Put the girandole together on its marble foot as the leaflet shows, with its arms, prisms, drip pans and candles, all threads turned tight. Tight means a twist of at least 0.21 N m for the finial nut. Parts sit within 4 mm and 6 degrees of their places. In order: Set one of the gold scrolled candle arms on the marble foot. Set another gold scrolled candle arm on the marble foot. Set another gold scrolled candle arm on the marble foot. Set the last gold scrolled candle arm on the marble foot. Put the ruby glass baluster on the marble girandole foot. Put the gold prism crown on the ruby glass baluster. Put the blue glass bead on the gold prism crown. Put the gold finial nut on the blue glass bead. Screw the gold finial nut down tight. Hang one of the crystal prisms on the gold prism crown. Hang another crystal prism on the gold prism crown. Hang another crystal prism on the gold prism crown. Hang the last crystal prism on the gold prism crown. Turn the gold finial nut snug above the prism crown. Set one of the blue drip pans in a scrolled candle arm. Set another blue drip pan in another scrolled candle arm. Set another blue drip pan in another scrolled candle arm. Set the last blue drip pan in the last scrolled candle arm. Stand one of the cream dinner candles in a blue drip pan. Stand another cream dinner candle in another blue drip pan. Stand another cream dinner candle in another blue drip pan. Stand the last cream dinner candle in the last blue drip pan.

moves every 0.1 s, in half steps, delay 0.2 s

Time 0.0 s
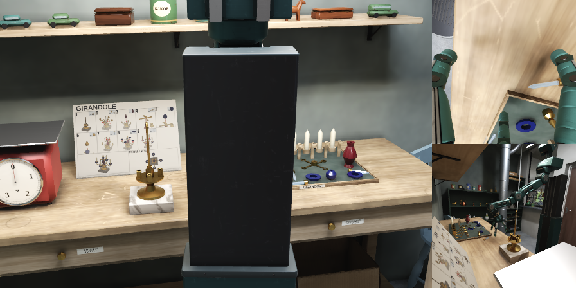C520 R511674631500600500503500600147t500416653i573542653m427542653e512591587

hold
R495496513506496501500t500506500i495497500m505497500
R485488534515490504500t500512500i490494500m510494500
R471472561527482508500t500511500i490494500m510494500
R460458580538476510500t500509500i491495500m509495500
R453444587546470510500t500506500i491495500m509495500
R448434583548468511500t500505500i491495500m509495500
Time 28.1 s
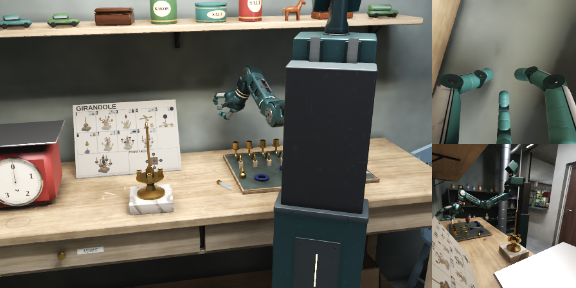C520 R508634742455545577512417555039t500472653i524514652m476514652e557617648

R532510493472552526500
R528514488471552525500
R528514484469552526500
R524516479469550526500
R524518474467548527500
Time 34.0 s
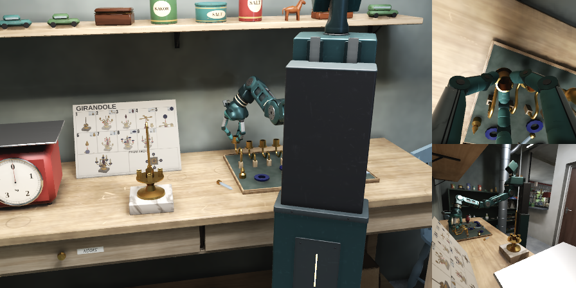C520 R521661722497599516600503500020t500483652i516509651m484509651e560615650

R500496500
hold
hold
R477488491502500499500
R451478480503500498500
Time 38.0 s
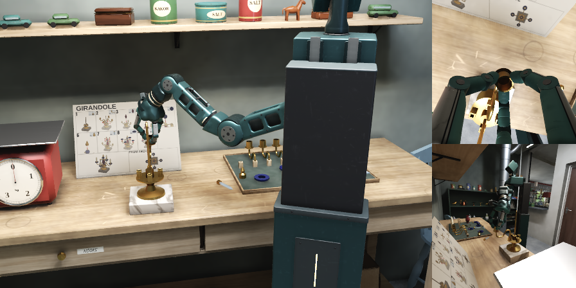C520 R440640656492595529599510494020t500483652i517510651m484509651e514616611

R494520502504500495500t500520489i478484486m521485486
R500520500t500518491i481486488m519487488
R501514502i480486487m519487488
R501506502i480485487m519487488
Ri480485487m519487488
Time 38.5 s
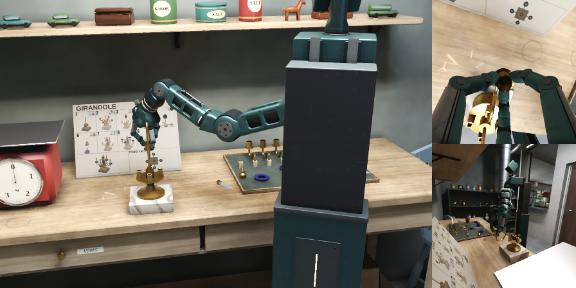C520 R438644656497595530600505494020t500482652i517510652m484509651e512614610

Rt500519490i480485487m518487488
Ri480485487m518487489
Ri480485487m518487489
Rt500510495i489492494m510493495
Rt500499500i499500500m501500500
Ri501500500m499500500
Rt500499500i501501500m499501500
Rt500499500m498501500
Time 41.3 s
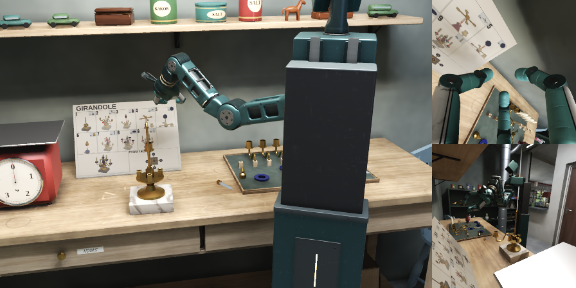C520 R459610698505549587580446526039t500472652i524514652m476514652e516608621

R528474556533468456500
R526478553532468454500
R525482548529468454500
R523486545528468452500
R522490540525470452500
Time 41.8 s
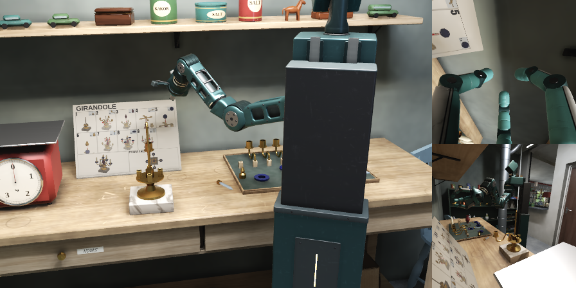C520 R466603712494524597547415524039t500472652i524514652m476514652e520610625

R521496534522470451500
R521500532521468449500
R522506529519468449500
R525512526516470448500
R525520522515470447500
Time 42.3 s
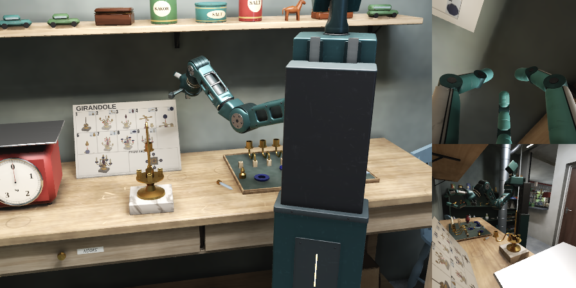C520 R471601721473511596499401511039t500472652i524514652m476514652e526614630

R527524518512470446500
R530528516509470446500
R534532515506470445500
R539538512504470445500
R544542509502470443500
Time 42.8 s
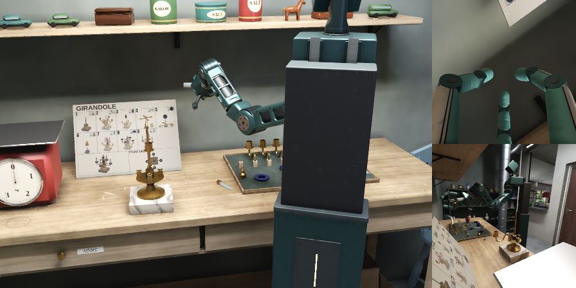C520 R478607726454519587452413494039t500472652i524514652m476514652e531617633

R549544505501472444500
R554548505498472443500
R559550501494472444500
R565552500491472443500
R570552496489472445500
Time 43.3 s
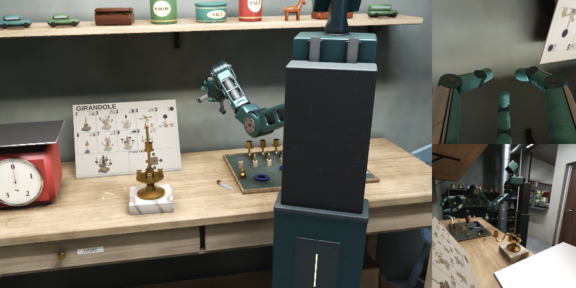C520 R490620728449545573419447476039t500472652i524514652m476514652e538620636

R576554495486474444500
R581554491485474445500
R585556491482474445500
R589556488480474446500
R593562488479474447500
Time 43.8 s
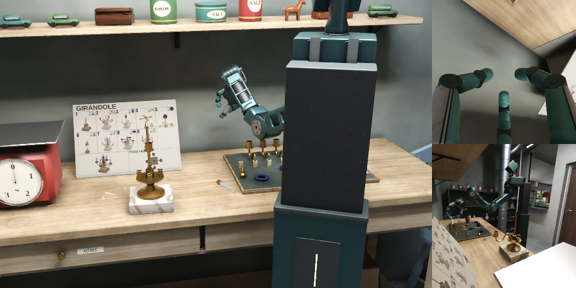C520 R513636726466578552411491456039t500472652i524514652m476514652e546624639

R589568488479478451500
R575572493482482459500
R553568496485488471500
R527558501493494486500
R508538502498498494500
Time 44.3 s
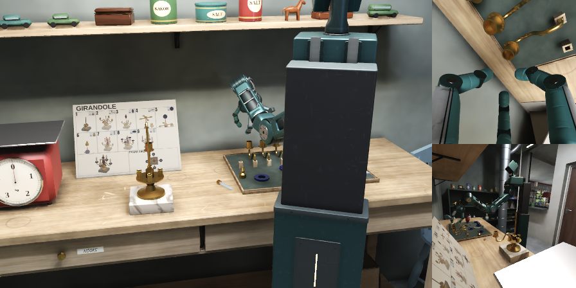C520 R534653723491594534421514440039t500472652i524514652m476514652e551628639

R500516500
hold
R500500500
hold
R499512503
R498530504498500501500
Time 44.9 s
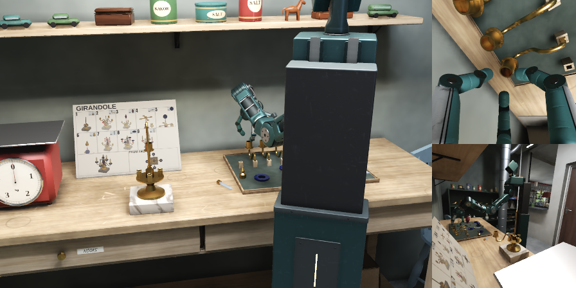C520 R536660723495595532423517438039t500472652i524514652m476514652e552630638

R499542506
R499540506
R501528504
R501512502
R500502500
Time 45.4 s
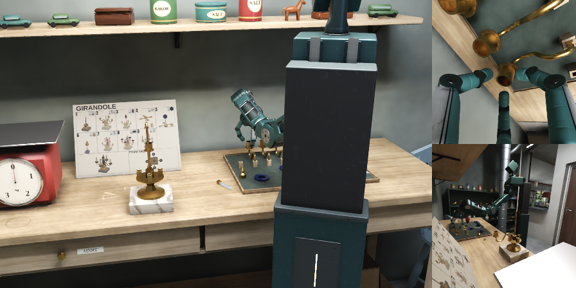C520 R535667724495595531423516438039t500472652i524514652m476514652e553631638

hold
Rt500504500i496498500m503498500
hold
Rt500504500m503498500
Rt500504500i496498500m503498500
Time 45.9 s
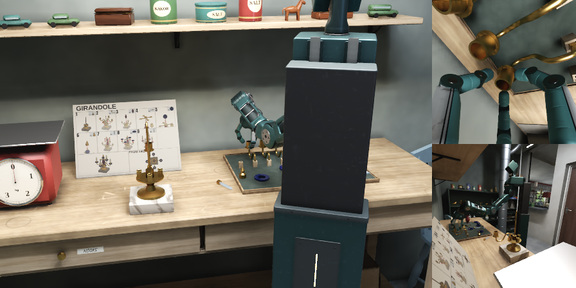C520 R535669724495595531423516438034t500475652i522513652m478513652e553631638

Rt500504500i496498500m503498500
Rt500504500i496498500m503498500
Rt500505500i501500500m503498500
Rt500499500m504498500
Rt500505498i493496497m506497498
Rt500514493i481489490m517490490
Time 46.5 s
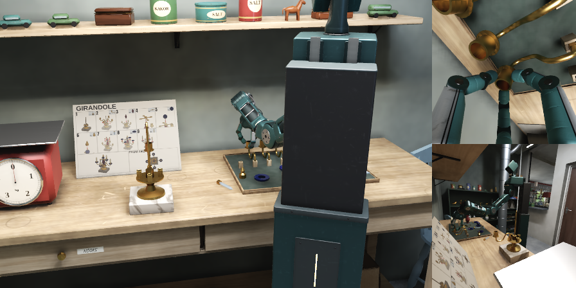C520 R535668724495595531423516438026t500479653i520511653m482511653e553631638

Rt500520490i476486486m522487486
hold
Ri479487488m521488487
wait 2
R499500503496500501500
R499498506484500498500
R500496507476500497500
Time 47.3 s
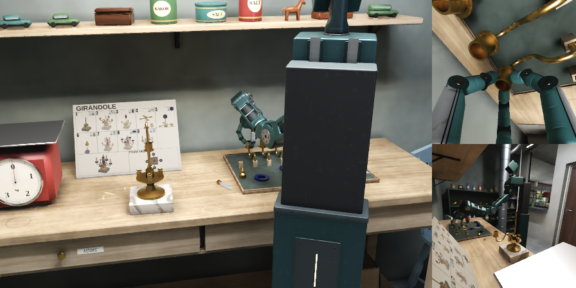C520 R535669724495595530423515438022t500481652i517510651m483510652e553630638

R500496507474500493500
R499492506479500495500t500520490i475485484m523486485
R498488501t500522488i472483480m525484482
R500486500498498501500t500524486i469481477m528483480
R500486500m527483481
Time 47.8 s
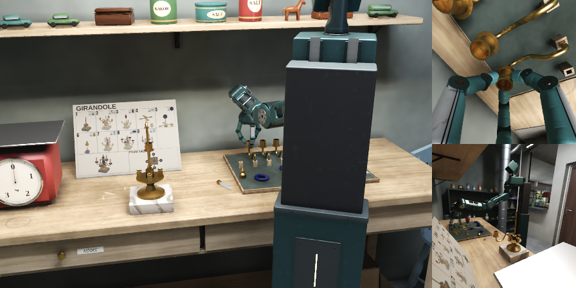C520 R535668725498599512423506436021t500482651i518510652m484509651e550616646

R502486499t500518490i475485483m521487486
R502486499t500516492i477486486m519488489
R501488497503500501500m519488489
R499488498i477486485m519488489
R501488497503500501500t500520489i473483481m524485484
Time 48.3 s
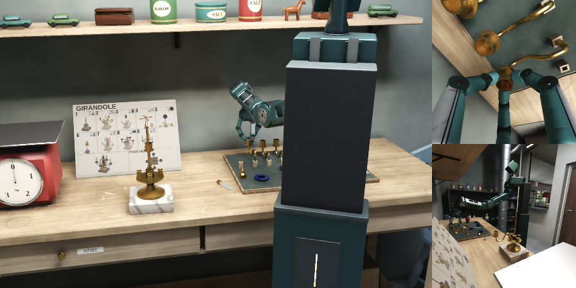C520 R535664725497599513424506436021t500482651i518510652m484509651e551616646

R501488497503500501500t500522487i470482478m526484481
R501490497504500499500t500523486i469481476m528483480
R500488500t500523487i469481477m527483481
R500488500503500501500i469481477m527483481
Ri469481477m527483481
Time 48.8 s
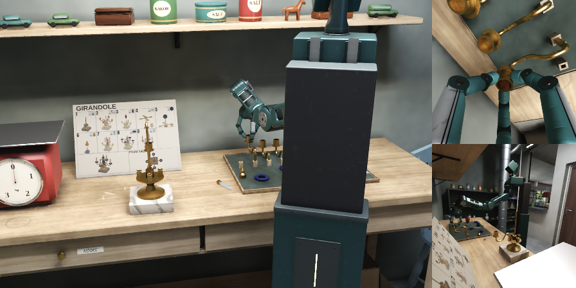C520 R535661724497599516424508436020t500483651i517510652m484509651e551618645

hold
hold
B500500504
B500500517
B500500536
R496500498 B500500552
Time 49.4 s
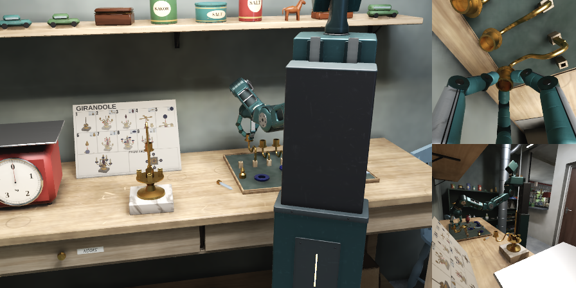C520 R535660724497599517424508436020t500483651i517510652m484509651e551619645

Ri468481476m527483481 B500500558
R496500498 B500500554
B500500541
B500500523
R507498503
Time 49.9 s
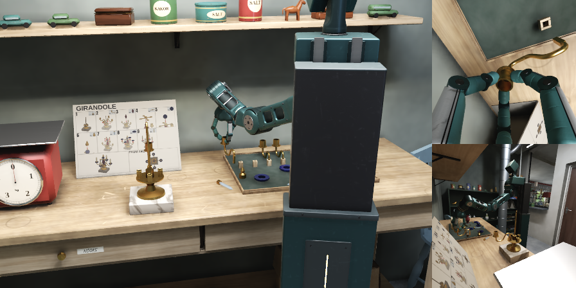C520 R506661714494599516436508424020t500483651i517510652m484509651e536619639

hold
hold
hold
hold
R496496498
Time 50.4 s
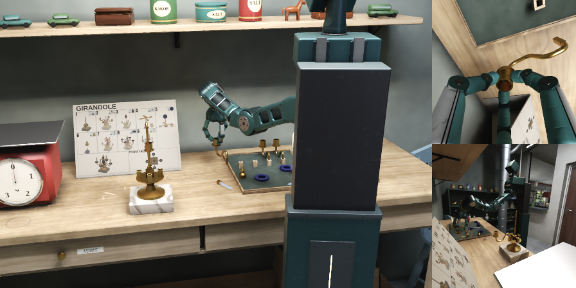C520 R501660712493599516439508421020t500483651i517510652m484509651e532619637

R478486496503492501500
R453472488506484501500
R423456479509476503500
R403444471512472504500
R392436462514468503500
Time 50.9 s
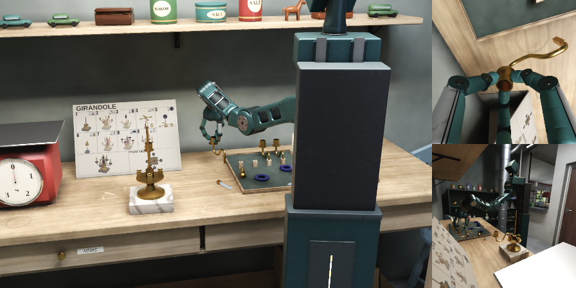C520 R496658711492598517443510418020t500483651i517510652m484509651e531618636

R392436455514466503500
R394434451515466504500t500522488i468481475
R398434446515466504500
R401432439514468503500
R405436431512468504500
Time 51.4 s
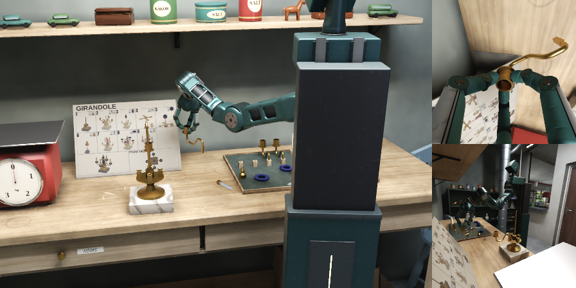C520 R468642701483595526468519407020t500483651i517510652m484509651e519612629

R409436426512468504500
R413438421514468503500
R417438416513468501500
R420444409511468502500
R424450402508468502500
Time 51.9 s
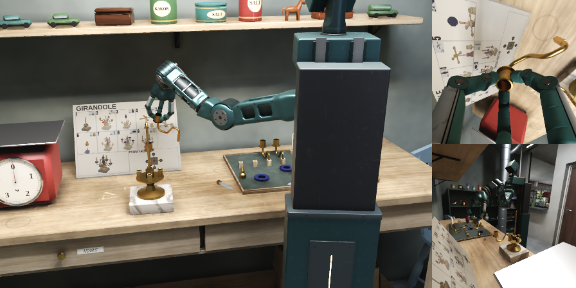C520 R440623681472591531498532405020t500482651i517510652m484509651e507605615

R430460396507470500500
R435476389503470498500
R441490383501470497500
R450508379498470494500
R457522379496470491500
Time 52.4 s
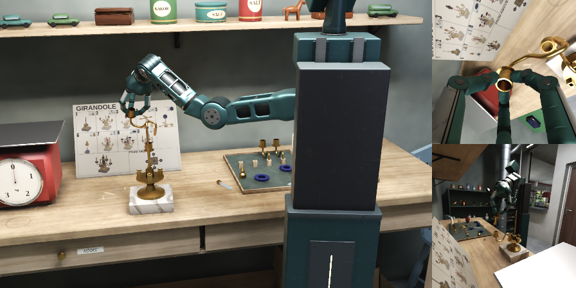C520 R421613653464589527525538411020t500482651i517510652m484509651e500601602

R468538381495472489500
R477550388494474487500i468480475m527484482
R488562411495480486500
R496566437497486488500
R503560469497494492500
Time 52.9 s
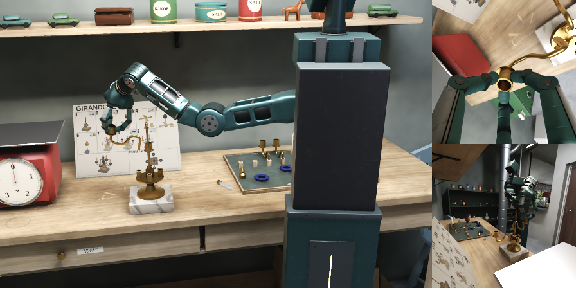C520 R412620625466593517548532418020t500482651i517510652m484509651e498603591

R503544491
R503524501
hold
R500500500
hold
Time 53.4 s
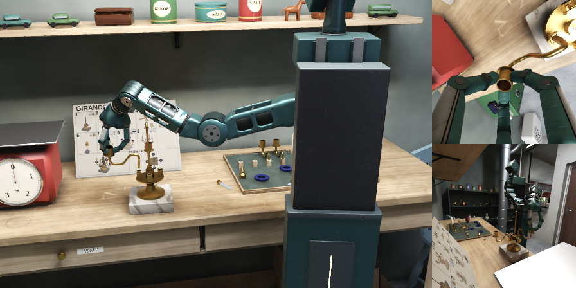C520 R412634616471595513555527421020t500482651i517510652m484509651e499609587

hold
R499502503500504500500
R501506504501506502500
R501508502
R500506500500502500500
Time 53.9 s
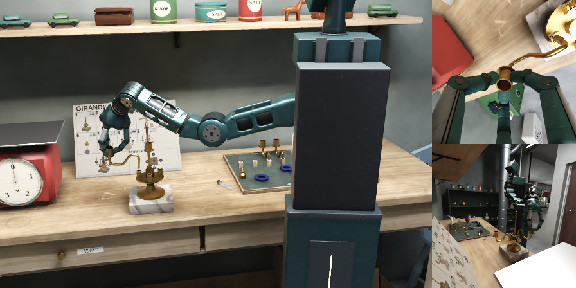C520 R412634617471595513553528420020t500482651i517510652m484509651e499609586

R498504497
R499504496i468481474m527483482
R497508499496500501500
R496512505490500499500
R495514513486498497500
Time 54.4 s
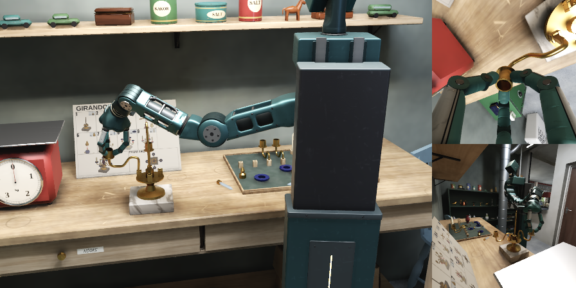C520 R411636616471595514552528419020t500482651i517510652m484509651e499609586

R493518514483498497500
R493518514484500498500i469481475m527483481
R495520511488500501500
R496522505i469481476m527483481
R499522503i469481476m527483481
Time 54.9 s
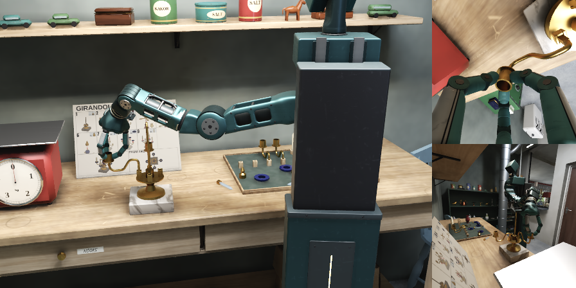C520 R410641619473596501553516417020t500482651i516509651m484510651e498604592

R500516500498500501500i469481476m527482481
Ri469481476m527482481
Ri469481476m527482481
Ri469481476m527482480
Rt500517491i476485483m521486486
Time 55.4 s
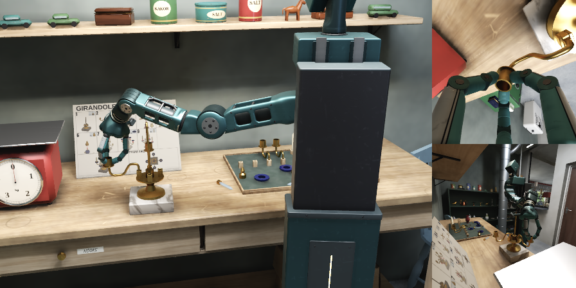C520 R409645619472596499553514416020t500482651i516509651m483510651e498605592

Rt500506498i491495496m508495497
Rt500499500i500500501m500500501
Rt500499500i501500500m499500500
Rt500499499i501501499m499501499
Rt500499499i501501499m499501499
Rt500496499i503502499m497502499
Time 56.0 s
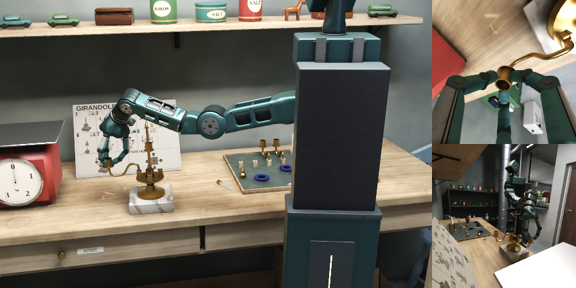C520 R409645619472596499553515416025t500479652i518510652m481511653e498605592

Rt500497500
Ri502501500
Rt500498501i502501501m499501501
R502496499t500498501
R503476501t500498501
R507454503t500497500i502501501m498501500
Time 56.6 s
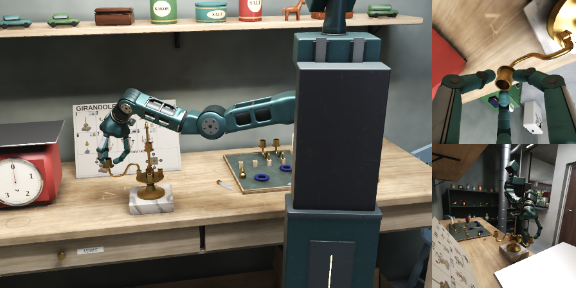C520 R409645619472596499553515416033t500475652i521512651m478513652e498605592

R515432519500504500500t500498500i502501501
R527426540500508500500
R541440576499516498500
R553466604499524498500
R562488620501528497500
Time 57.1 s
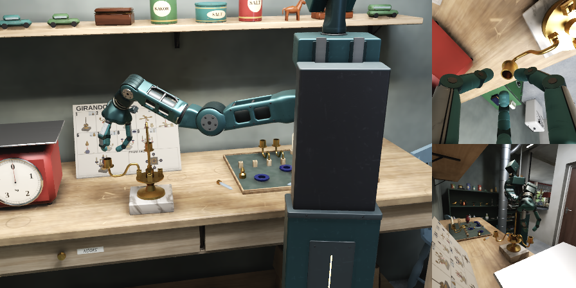C520 R412632623472596500550515415038t500472652i523513652m476514652e498603594

R566500619501528497500
R569506617499530498500
R573510612499530498500
R578514609499530498500
R582514604499530498500
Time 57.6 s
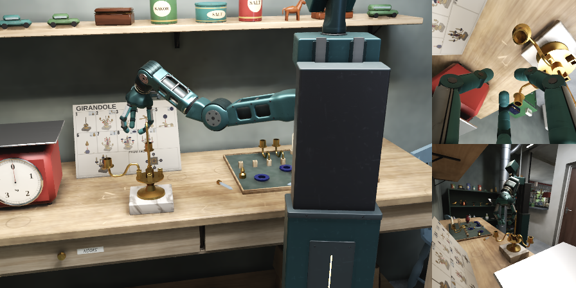C520 R429628653474596506528514405038t500472652i524514652m476514652e503604609

R588514602501530497500
R592514597501530497500
R594516593499530498500
R599516590499530498500
R606516585499530498500
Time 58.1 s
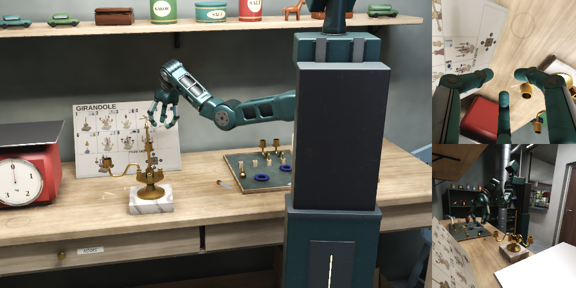C520 R454632683478597512499513401038t500472652i524514652m476514652e515610625

R607514580499530498500
R611516575499530498500
R614518568499530498500
R617516563500532500500
R618516558500532500500
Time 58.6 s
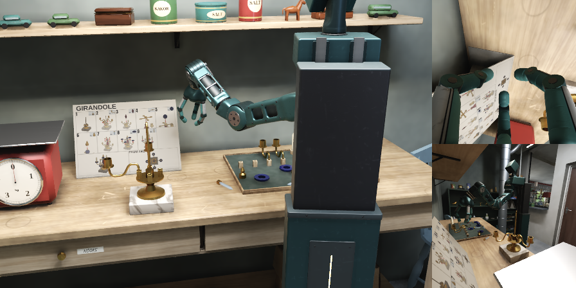C520 R479636702482597516475511404038t500472652i524514652m476514652e525613634

R622518553499532498500
R626520548499532498500
R627522542499532498500
R627524535499532498500
R627532530499532498500
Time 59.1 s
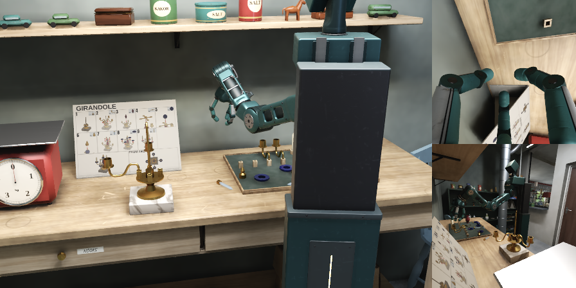C520 R512641718488597519448510415038t500472652i524514652m476514652e539619642

R622538527499530498500
R604550519501526497500
R579556514502520499500
R544556509500512500500
R516546506
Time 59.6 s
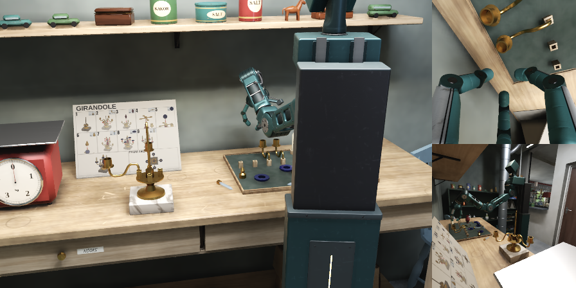C520 R544650725494598521427510433038t500472652i524514652m476514652e554625645

R502526503
hold
hold
R499500498
hold
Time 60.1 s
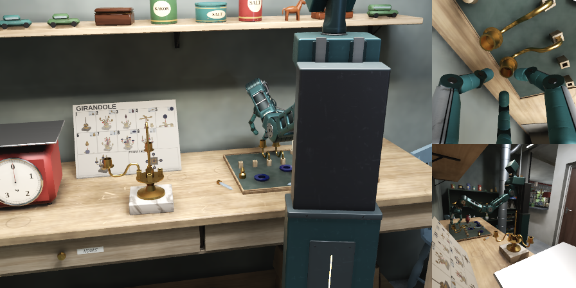C520 R550660727495598521423510437038t500472652i524514652m476514652e558628644

hold
R500514500
R500528500501500497500
R501534502
R499532503
R501528502
R500520500
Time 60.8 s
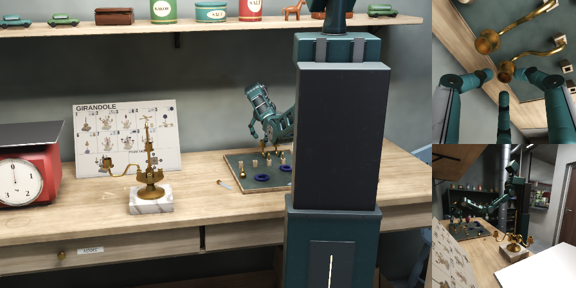C520 R550664727497598522424511437038t500472652i524514652m476514652e558630643

R500512500
hold
hold
Rt500502500i498499500m502499500
Rt500505500i496498500m504498500
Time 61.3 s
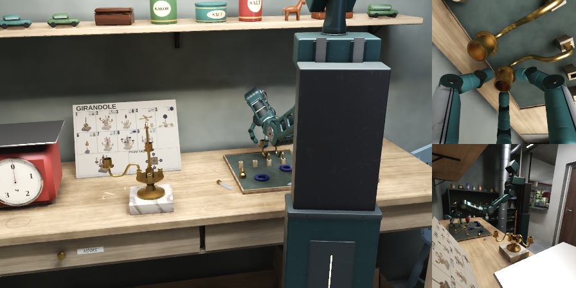C520 R550669727497598522423511437038t500473652i524514652m476514652e558631642

Ri496498500
Rt500505500i496497500m504498500
Rt500505500i496497500m504498500
Rt500505500i496497500m504498500
Rt500499500i499500500m504498500
Rt500505498i494496497m505497498
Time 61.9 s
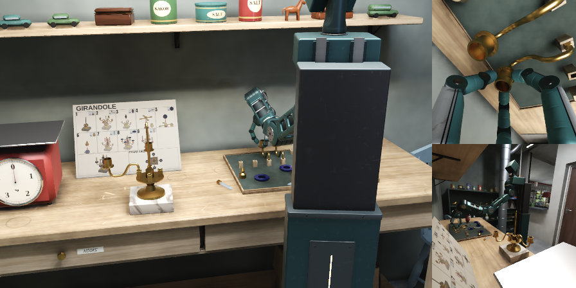C520 R550669727497598522423511437026t500479652i519511653m481511652e558631642

R500500500t500515492i481489489m517490490
Rt500521490i476486485m522487486
hold
Rt500518491
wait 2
R499500503494500499500
R501498504483500497500
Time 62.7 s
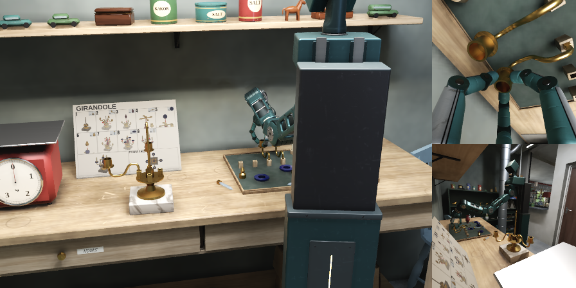C520 R550669727497598521423511437021t500481652i516509652m483510652e558631642

R499496506475500495500
R497496507472500495500
R498492504479500495500
R500488500t500519491i475485484m522487486
R500486500t500521489i472484481m525485484
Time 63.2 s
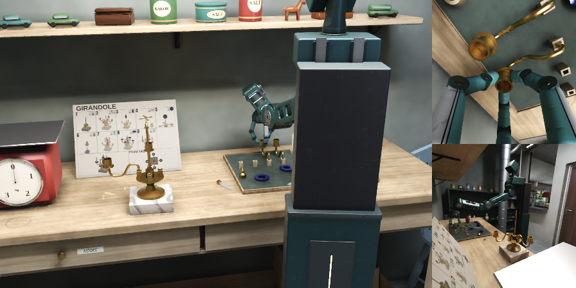C520 R550669727500600504424502436021t500482651i517510652m484509651e556618650

R501486497t500517491i477486485m521488487
R501486497
R501488497
R501488497501500502500t500518491i475485484m522487486
R501486497t500521489i473484481m525485484
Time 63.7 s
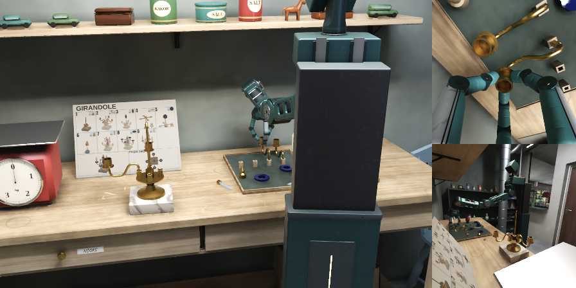C520 R550666727501600503424502436021t500482651i517510652m484510651e556614651

R501488497503500501500t500523487i470482478m528484481
R502486499503500501500t500524486i469481476m529483479
R502488499503500501500
R502488499503500501500
R499490498
